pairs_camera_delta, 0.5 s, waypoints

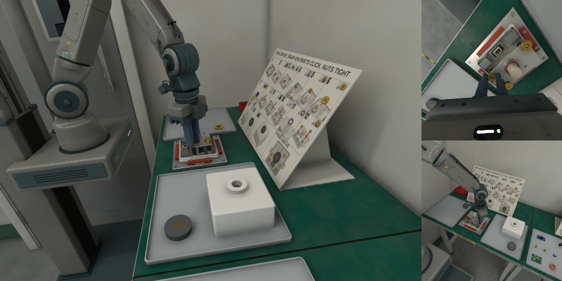R -51 0 661, 9 88 46, 55 -43 71, 16. Base. Camera 376, -9 -88 -47

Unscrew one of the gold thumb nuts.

position x=+1 y=-1 z=+1 rotation rx=-5.7 ry=-55.7 rz=-29.3 grip=-16 | base forward=+0 left=+0 turn_left=+0.0
